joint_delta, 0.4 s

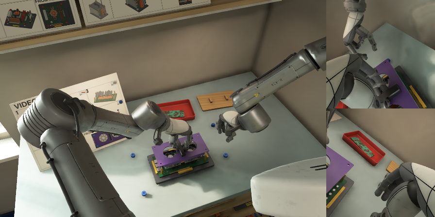R joints 110 53 -126 118 -133 46 -69, 567 -186 923, 0 0 -100, 100 1 0, 32, tips 15 27 134, 25 74 135, 7 75 135, -11 43 71. L joints 103 43 -128 100 -4 18 89, 565 6 934, -1 -1 -100, -1 100 -1, 10, tips 16 -36 134, 25 -63 135, 8 -62 136, -11 -47 60. Torso joints 731. Base. Camera 33 223 1734, 67 -19 -72, -31 -95 -3

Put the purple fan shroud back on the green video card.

R500500500501499501501500t500500500i500500501m500501500r500500500 L488496501497499496495490t503472489i498513495m498515493r500500500 B500500500
